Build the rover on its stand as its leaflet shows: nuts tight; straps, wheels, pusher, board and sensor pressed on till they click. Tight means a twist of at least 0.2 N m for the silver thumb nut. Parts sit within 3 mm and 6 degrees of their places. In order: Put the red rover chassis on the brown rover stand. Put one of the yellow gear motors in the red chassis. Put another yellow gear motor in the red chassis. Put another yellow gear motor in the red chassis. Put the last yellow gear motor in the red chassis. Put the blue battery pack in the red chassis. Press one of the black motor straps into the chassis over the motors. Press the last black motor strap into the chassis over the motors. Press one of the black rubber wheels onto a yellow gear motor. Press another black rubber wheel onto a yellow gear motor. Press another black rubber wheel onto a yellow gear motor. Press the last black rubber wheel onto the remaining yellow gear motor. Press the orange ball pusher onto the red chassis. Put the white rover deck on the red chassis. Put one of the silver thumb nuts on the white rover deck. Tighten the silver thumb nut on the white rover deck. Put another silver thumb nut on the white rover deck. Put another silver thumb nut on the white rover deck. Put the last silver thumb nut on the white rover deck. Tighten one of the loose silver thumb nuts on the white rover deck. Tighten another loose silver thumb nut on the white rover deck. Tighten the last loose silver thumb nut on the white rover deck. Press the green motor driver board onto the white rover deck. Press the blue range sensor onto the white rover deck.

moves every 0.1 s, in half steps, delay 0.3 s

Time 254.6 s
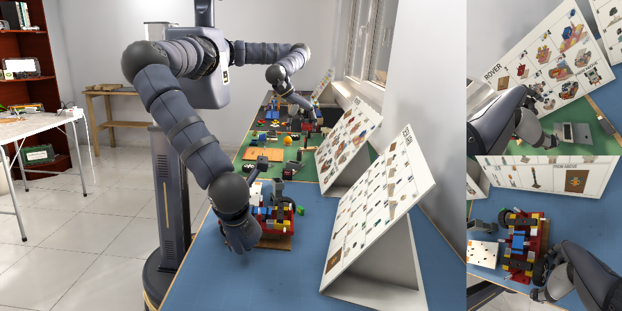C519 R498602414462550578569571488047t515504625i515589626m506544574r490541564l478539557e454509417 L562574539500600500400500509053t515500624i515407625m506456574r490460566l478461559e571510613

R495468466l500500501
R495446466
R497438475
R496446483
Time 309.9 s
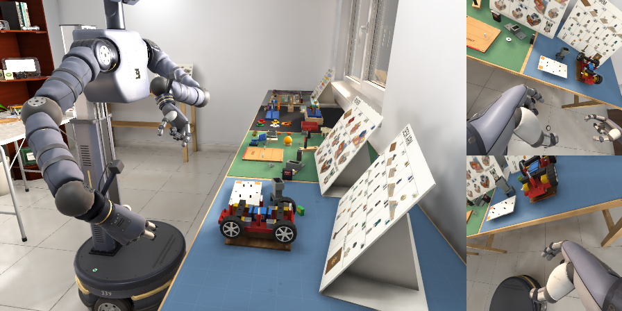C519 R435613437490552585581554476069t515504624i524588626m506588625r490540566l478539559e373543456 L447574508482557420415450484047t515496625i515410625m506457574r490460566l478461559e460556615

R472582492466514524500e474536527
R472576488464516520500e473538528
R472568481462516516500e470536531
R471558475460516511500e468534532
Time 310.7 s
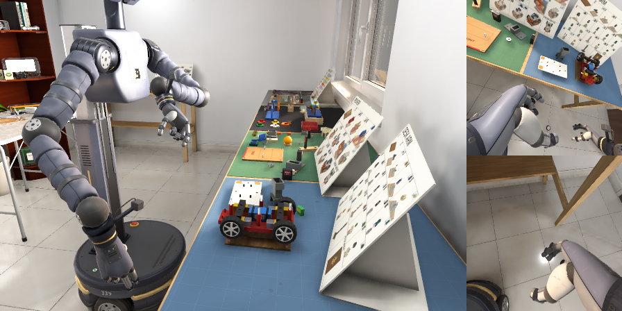C519 R423648432486582556551554433068t515505624i524588626m506588625r490540566l478539559e364559467 L447574508482557420415450484047t515496625i515410625m506457574r490460566l478461559e460556615

R474506463464512497500e467518531
R474498465465512495500e470516531
R475494468469510493500e471514529
R477490472474506493500e474512527
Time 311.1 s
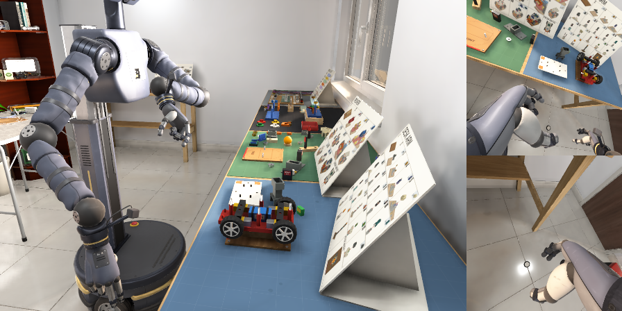C519 R417653423492595531542532415068t515505624i524588626m506588625r490540566l478539559e356565474 L447574508482557420415450484047t515496625i515410625m506457574r490460566l478461559e460556615

R481488477477504495500e477510521
R484488481482504496500e482506517
R488490485486504496500e486504515
R490492489489502498500
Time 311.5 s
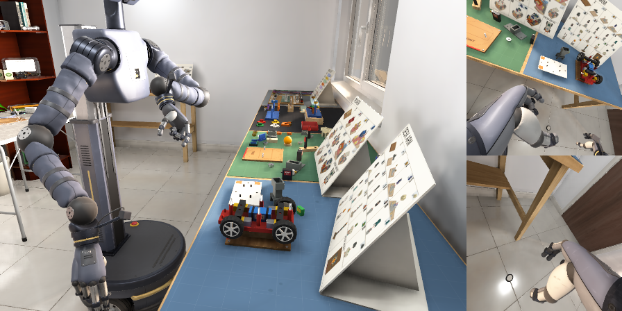C519 R412652415497599510537511408068t515505624i524588626m506588625r490540566l478539559e350568480 L447574509482557420415450484047t515496625i515410625m506457574r490460566l478461559e460556615

R493496496494500499500
R498498499
hold
hold
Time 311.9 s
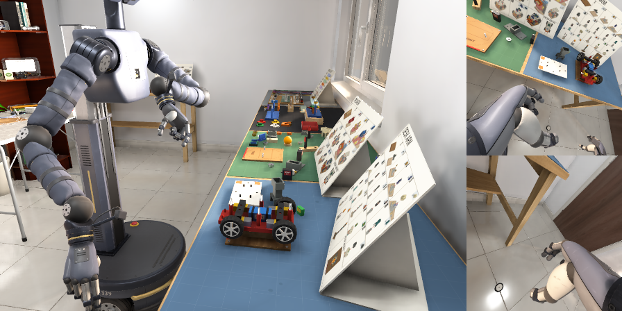C519 R410650412500600501535501406068t515505624i524588626m506588625r490540566l478539559e347568483 L447574509482557420415450484047t515496625i515410625m506457574r490460566l478461559e460557615

hold
R500502500 L500502500
R500508500e500508500 L500508500e500508500
R500516500e500518500 L500518500e500518500
R500526500e500528500 L500526500e500528500
R500534500e500536500 L500534500e500534500
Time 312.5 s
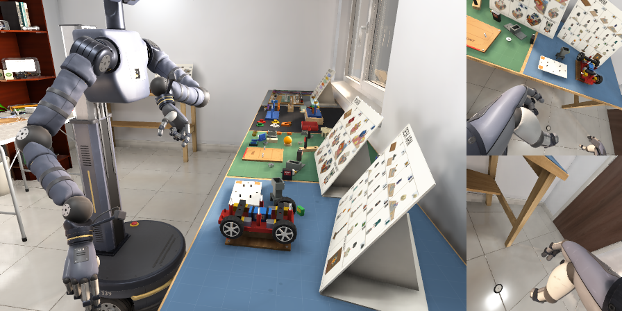C519 R410650412500600500536500407068t515505624i524588626m506588625r490540566l478539559e346569484 L447575508482557420415450484047t515496625i515410625m506457574r490460566l478461559e460557615

R499542502e500540500 L500542500e500540500
R500548500e504544500 L502548501e498544503
R500550500e506544501 L501550503e498546503
R502544501e502542501 L499544502e499542502
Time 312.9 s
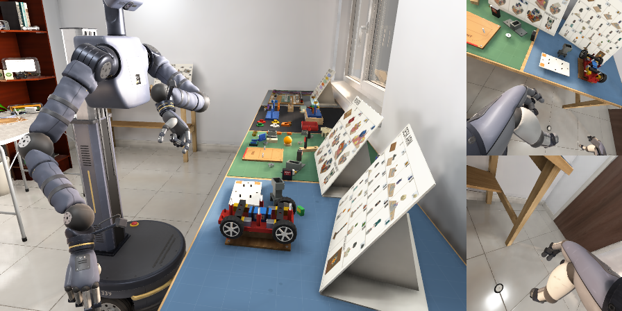C519 R410658412500600500536500407068t515505624i524588626m506588625r490540566l478539559e347577484 L447583508482557420415450484047t515496625i515410625m506457574r490460566l478461559e460565615

R500538500e500540500 L500538500e500540500
R500538500e500540500 L500538500e500540500
R499540502e500540500 L500540500e500540500
R500538500e500540500 L500538500e500540500
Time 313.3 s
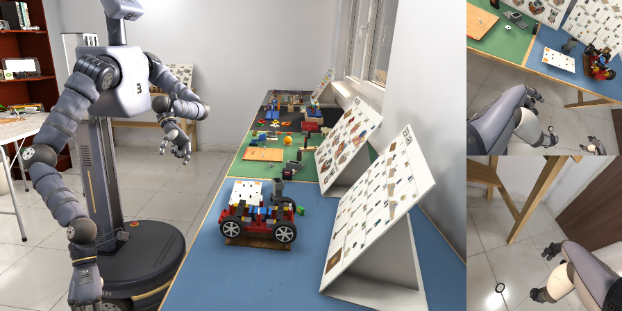C519 R410667412500600500536500407068t515505624i524588626m506588625r490540566l478539559e347584484 L447592509482557420415450484047t515496625i515410625m506457574r490460566l478461559e460572616

R500536500e498538499 L500536500e501538498
R500540500e500540500 L500540500e500540500
R500540500e500540500 L500540500e500540500
R500540500e500542500 L500542500e500542500
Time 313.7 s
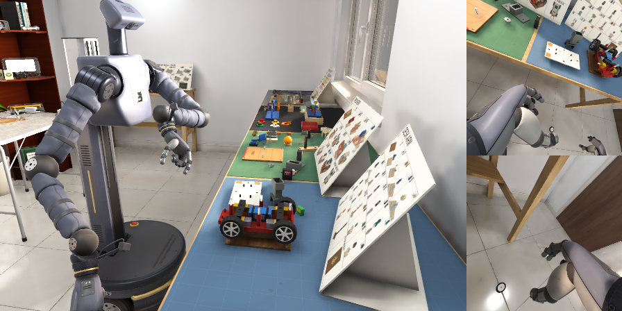C519 R410677412500600500536500407068t515505624i524588626m506588625r490540566l478539559e347595484 L447602508482557420415450484047t515496625i515410625m506457574r490460566l478461559e460583616

R500538500e498542499 L499538502e500542500
R499540502e500542500 L499540502e500542500
R500538500e500540500 L500538500e500540500
R500540500e500540500 L500540500e500540500
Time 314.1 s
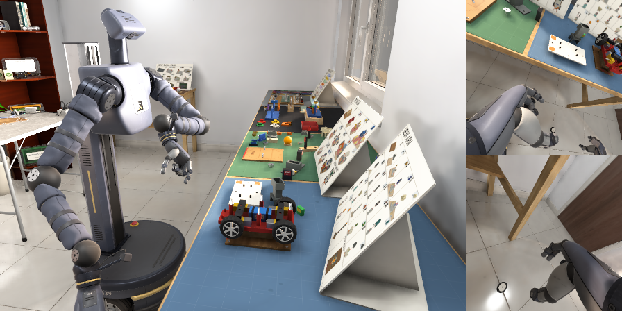C519 R410686412500600500536500407068t515505624i524588626m506588625r490540566l478539559e347604484 L447611509482557420415450484047t515496625i515410625m506457574r490460566l478461559e459592615

R500542500e500540500 L500542500e500540500
R500540500e500540500 L500542500e500540500
R500538500e500540500 L502540501e500540500
R500540500e500540500 L502540501e500540500
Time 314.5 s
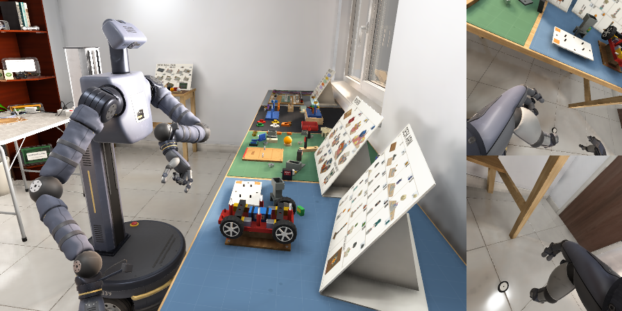C519 R410695412500600500536500407068t515505624i524588626m506588625r490540566l478539559e347613484 L447620508482557420415450484047t515496625i515410625m506457574r490460566l478461559e459601615

R500540500e500540500 L500540500e500540500
R500538500e500540500 L500538500e500540500
R500538500e500540500 L499536502e501538498
R499538502e500540500 L499538502e500540500
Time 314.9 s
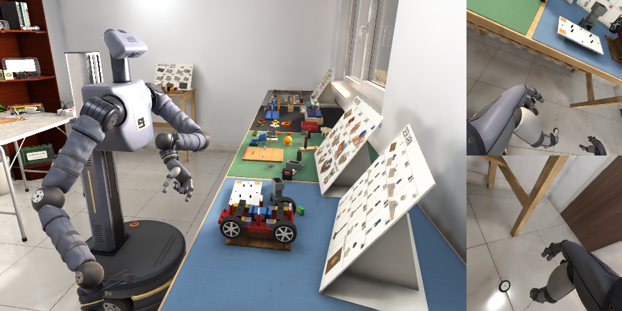C519 R410704412500600500536500407068t515505624i524588626m506588625r490540566l478539559e347622484 L447629508482557420415450484047t515496625i515410625m506457574r490460566l478461559e459610616

R500536500e498538499 L500536500e501538498
R500528500e494536499 L500528500e502534497
R500518500e494526499 L500520500e502526497
R500510500e498514499 L500510500e501512498
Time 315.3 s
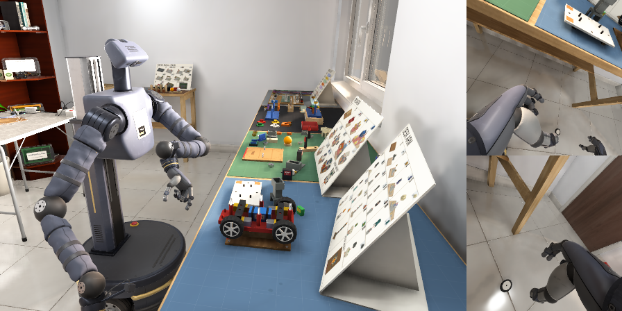C519 R410712412500600500536500407068t515505624i524588626m506588625r490540566l478539559e347630484 L447637509482557420415450484047t515496625i515410625m506457574r490460566l478461559e460618616

Re500504500
hold
hold
hold
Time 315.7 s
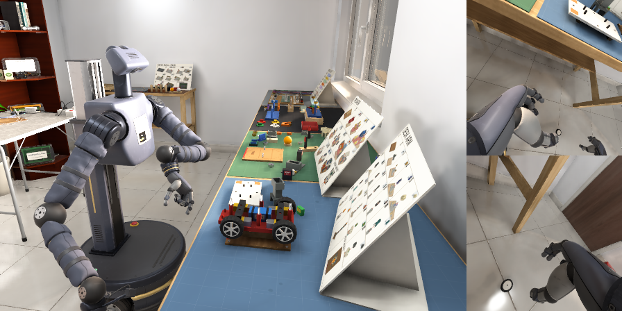C519 R410715412500600500536500407068t515505624i524588626m506588625r490540566l478539559e346634484 L447639508482557420415450484047t515496625i515410625m506457574r490460566l478461559e460622615

R500504500 L499506502
R500514500e500512500 L499514502e499512502
R499524502e500524500 L500524500e500524500
R500530500e498532499 L500532500e501532498
R500536500e500538500 L500538500e500538500
R500546500e503544502 L500544500e499544502
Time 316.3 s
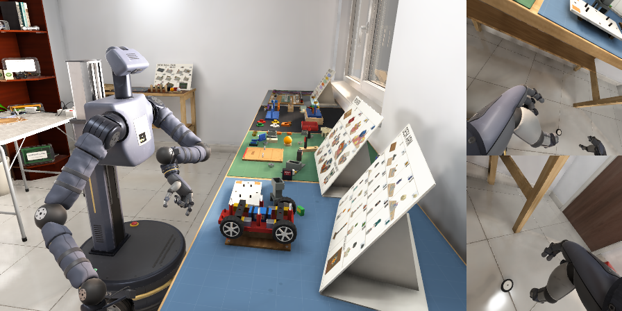C519 R410717412500600500536500407068t515505624i524588626m506588625r490540566l478539559e347635484 L447642509482557420415450484047t515496625i515410625m506457574r490460566l478461559e460623615

R500554500e508546502 L500552500e496548502
R500548500e504544500 L500548500e499544502
R500542500e500542500 L500544500e500542500
R500540500e500542500 L500540500e500542500
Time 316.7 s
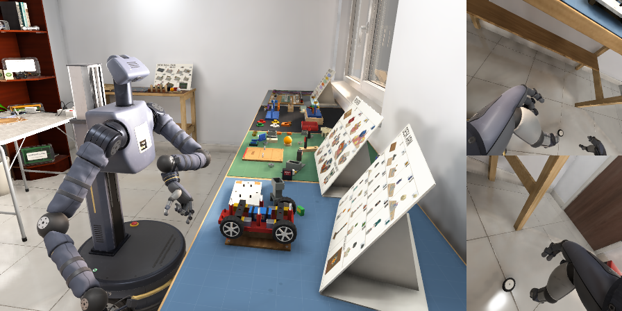C519 R410726412500600500536500407068t515505624i524588626m506588625r490540566l478539559e347643484 L447651509482557420415450484047t515496625i515410625m506457574r490460566l478461559e460631615

R500540500e500542500 L500542500e500542500
R500542500e500542500 L500542500e500542500
R500540500e500542500 L502540501e500542500
R500540500e500540500 L502540501e500542500
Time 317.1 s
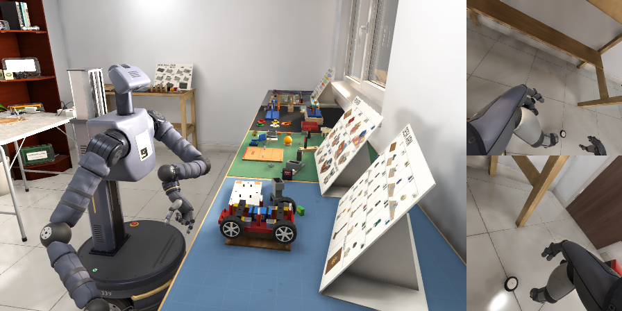C519 R410736412500600500536500407068t515505624i524588626m506588625r490540566l478539559e347653484 L447661508482557420415450484047t515496625i515410625m506457574r490460566l478461559e459641615

R500538500e500540500 L500538500e500540500
R500538500e498540499 L500538500e501538498
R500540500e500542500 L500540500e500540500
R500542500e502542501 L499544502e499542502
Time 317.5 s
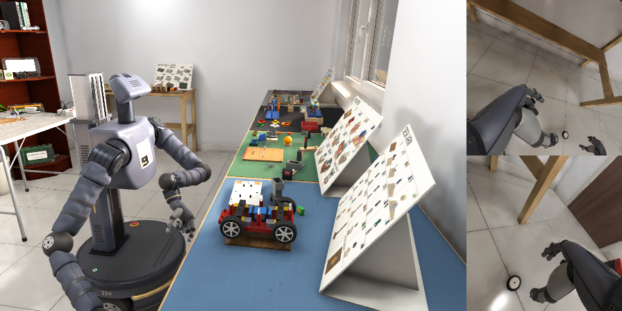C519 R410745412500600500536500407068t515505624i524588626m506588625r490540566l478539559e347662484 L447670509482557420415450484047t515496625i515410625m506457574r490460566l478461559e459650616

R500540500e500540500 L500540500e500540500
R500540500e500540500 L500540500e500540500
R500538500e498540499 L500538500e500540500
R500542500e500542500 L500542500e500542500
